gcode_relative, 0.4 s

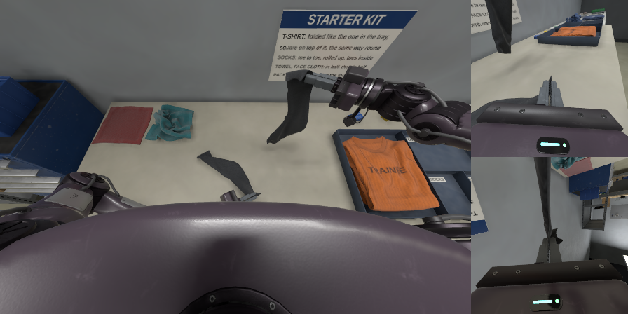R 500 -206 431, 54 83 -10, -84 55 0, 2. L 260 -71 81, 47 -83 -29, -88 -43 -19, 3. Base. Head 0 63. Camera 116 -2 715, 45 0 -89, 0 -100 0

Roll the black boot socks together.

T1 G91 G1 X0.0 Y0.0 Z0.0 A0.0 B0.0 C0.0 S0.0
T2 G91 G1 X-0.2 Y0.8 Z-1.1 A0.2 B0.3 C0.1 S1.9
